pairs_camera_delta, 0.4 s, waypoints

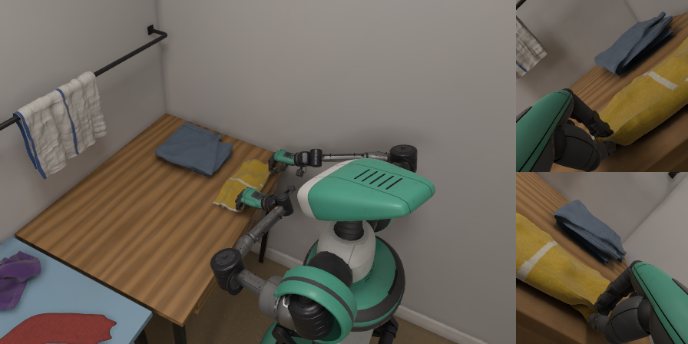R 61 -10 1621, -44 53 73, -78 -62 -2, 0, tips 16 35 124, 18 51 125, 6 48 125, -13 49 122, -28 51 110. L -55 127 1457, -43 48 76, 71 70 -4, 0, tips 17 -35 125, 22 -50 126, 7 -51 126, -13 -49 122, -28 -51 109. Base. Camera 1952, 9 -73 -67

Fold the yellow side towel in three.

R: position x=+7 y=+0 z=-5 rotation rx=-0.4 ry=+0.2 rz=-0.3 grip=+47 thumb thumb_x=-1 thumb_y=-19 thumb_z=+0 index index_x=+3 index_y=+25 index_z=+0 middle middle_x=-2 middle_y=+30 middle_z=+0 ring ring_x=+0 ring_y=+29 ring_z=+0 little little_x=+0 little_y=+27 little_z=+0 | L: position x=+5 y=+0 z=-4 grip=+47 thumb thumb_x=-2 thumb_y=+21 thumb_z=-1 index index_x=-1 index_y=-26 index_z=+0 middle middle_x=-3 middle_y=-26 middle_z=-1 ring ring_x=+0 ring_y=-29 ring_z=+0 little little_x=+0 little_y=-28 little_z=+1 | base forward=+0 left=+0 turn_left=+0.0
